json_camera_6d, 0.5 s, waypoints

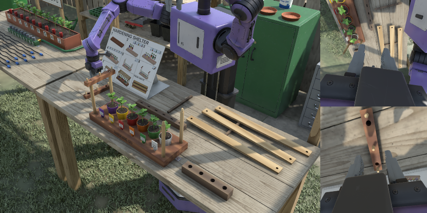R -351 -149 1791, 1 81 58, -68 -42 60, 46. L 56 -404 1326, 0 81 58, 90 -25 35, 36. Base. Camera 1008, -1 -81 -58
{"right": {"position": [-0.351, -0.149, 1.791], "rotation": [-0.734, 0.400, -0.549, -0.679, -0.424, 0.599], "gripper": 0.046}, "left": {"position": [0.056, -0.404, 1.326], "rotation": [-0.429, -0.526, 0.734, 0.903, -0.254, 0.346], "gripper": 0.036}, "base": [0.000, 0.000, 0.000]}

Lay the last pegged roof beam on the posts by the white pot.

{"right": {"position": [-0.351, -0.091, 1.833], "rotation": [-0.734, 0.402, -0.547, -0.679, -0.424, 0.599], "gripper": 0.046}, "left": {"position": [0.056, -0.404, 1.326], "rotation": [-0.429, -0.526, 0.734, 0.903, -0.254, 0.346], "gripper": 0.036}, "base": [0.000, 0.000, 0.000]}
